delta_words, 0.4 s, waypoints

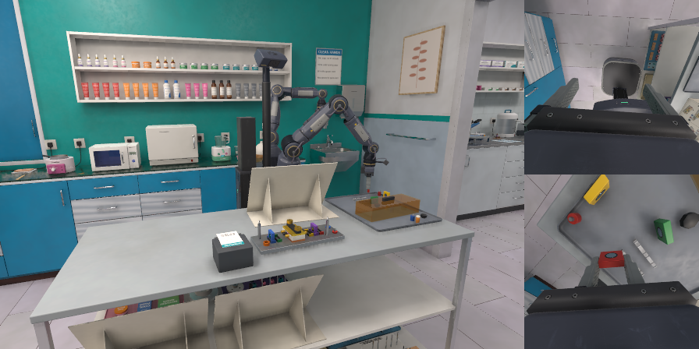R 604 462 1609, 1 100 0, -32 0 -95, 39. L 417 152 2080, 0 100 0, 26 0 -97, 110. Base. Camera 537, 0 23 97, 100 1 0

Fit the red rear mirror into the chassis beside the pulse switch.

R left 14 up 57 near 78 ccw 5 close 6 L right 0 tipaway 0 B500500500
